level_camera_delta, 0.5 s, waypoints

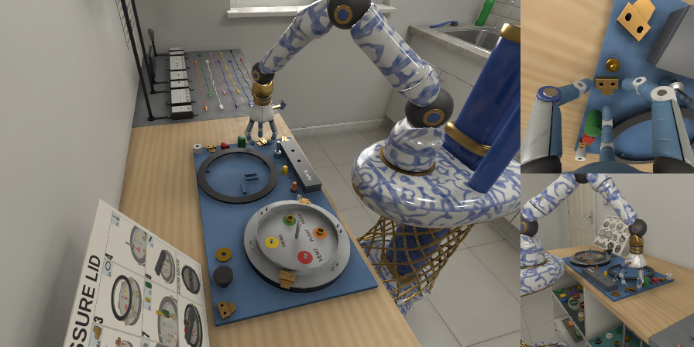R 18 603 913, 0 100 0, 4 0 -100, 50, tips 0 -33 147, 29 16 146, -29 17 147. Base. Camera 639, 2 64 76, 100 -3 0

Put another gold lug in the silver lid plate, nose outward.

R500510500500500500493t500506500i496498500m505497500 B500500500
